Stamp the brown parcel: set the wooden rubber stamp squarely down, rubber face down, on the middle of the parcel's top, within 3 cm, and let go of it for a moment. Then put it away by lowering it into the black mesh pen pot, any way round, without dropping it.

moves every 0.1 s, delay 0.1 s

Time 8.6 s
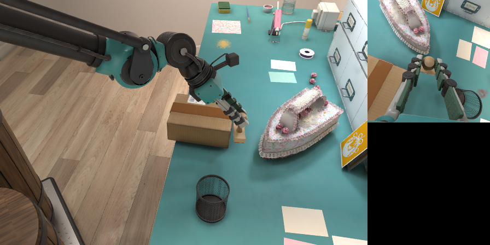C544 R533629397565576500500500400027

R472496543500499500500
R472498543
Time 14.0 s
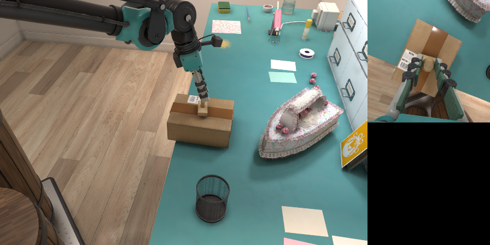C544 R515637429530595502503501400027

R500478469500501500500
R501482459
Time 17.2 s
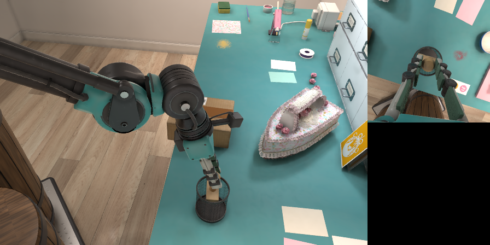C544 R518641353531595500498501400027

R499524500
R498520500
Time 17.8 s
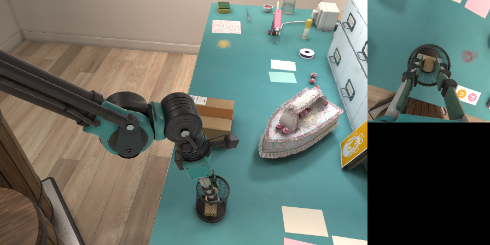C544 R518655353530595500498501400027

R499502500500501500505
R499499500
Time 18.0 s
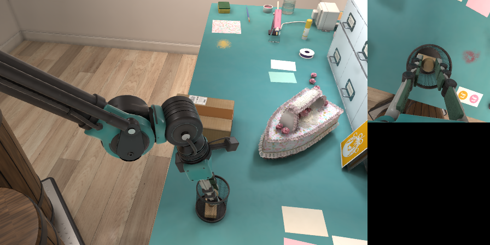C544 R518657353530595500497501400027

hold
hold
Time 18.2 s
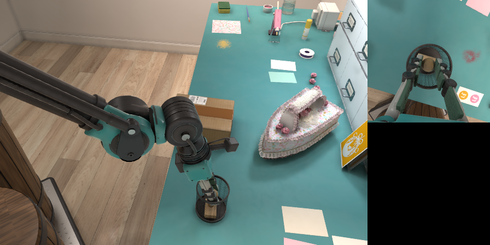C544 R518657353530595500497501400027

hold
hold
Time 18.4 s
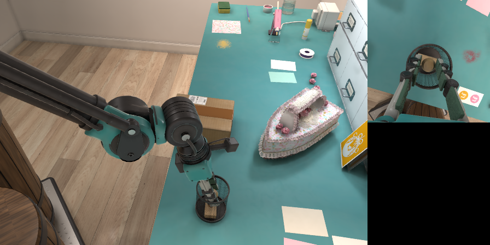C544 R518658353530595500497501400033

hold
R499494500499499500500
R499488500
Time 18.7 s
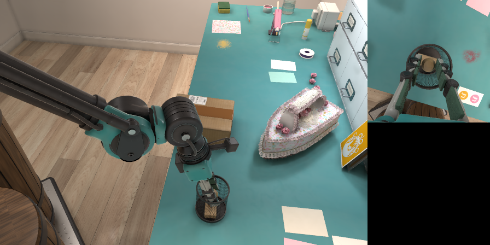C544 R518658353530595500497501400033

R499483500
R499481499
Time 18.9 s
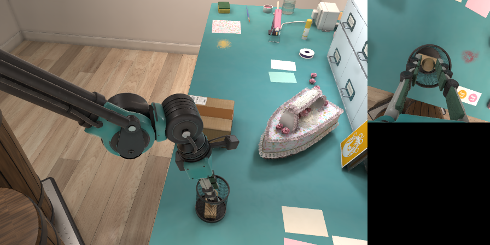C544 R518654353530595500498500400033

R499478500
R499475500500500499521
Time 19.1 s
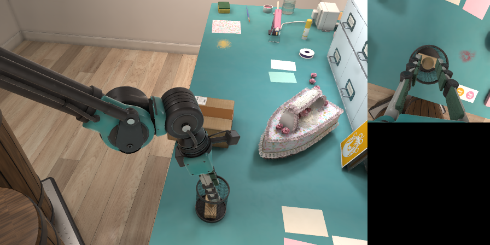C544 R518651353530595500498500400033

R497472500500500495500
R496469499500500490540
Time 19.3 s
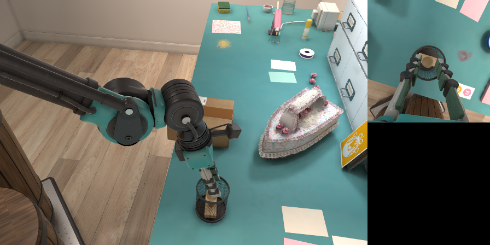C544 R518646353530595500498500400033

R491467498499500486540
R487467497499500485540
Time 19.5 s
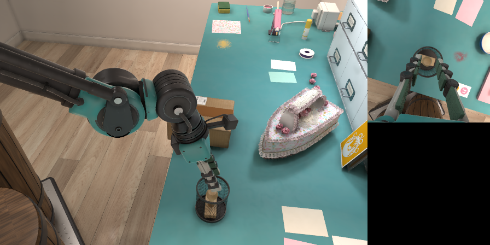C544 R517640353537593499498500400033

R483470496500500486540
R482475497500500487540
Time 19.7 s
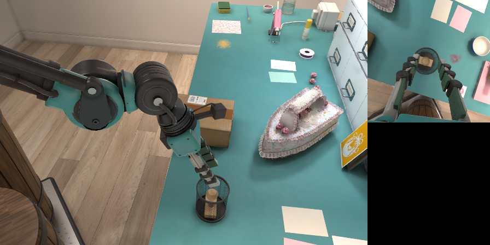C544 R514633352547588499498499400048

R484481497500500490540
R487487497500500493540
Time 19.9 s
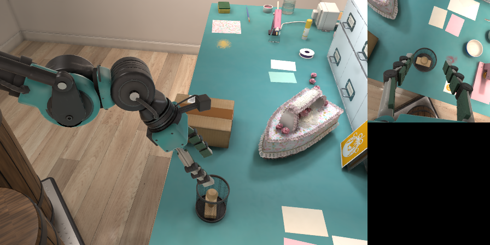C544 R511627352555584499498500400075

R492493499500500496527
R497497500
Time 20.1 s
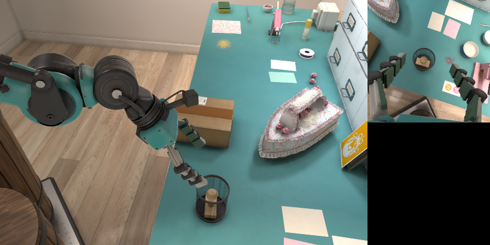C544 R508624351559580499498500400103

hold
hold
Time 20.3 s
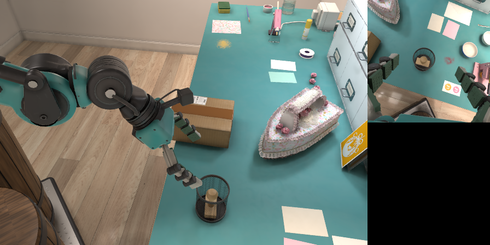C544 R507624351560580499498500400116

hold
hold
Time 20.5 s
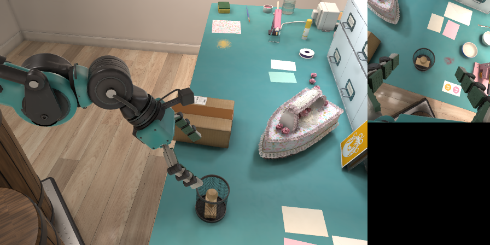C544 R507624351560580499498500400116

hold
hold
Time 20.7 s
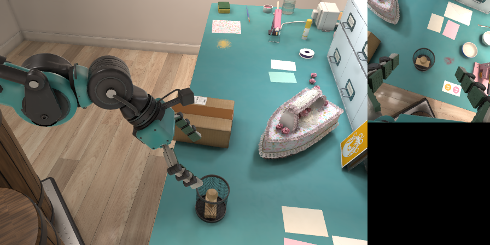C544 R507624351560580498498500400116

hold
hold
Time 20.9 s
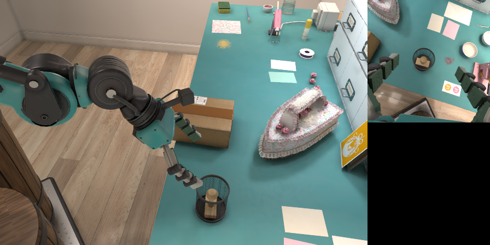C544 R507624351560580498498500400116

hold
hold
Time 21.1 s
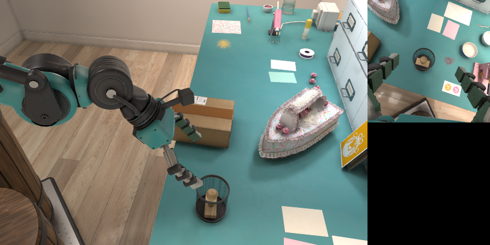C544 R507624351560580498498500400116

done
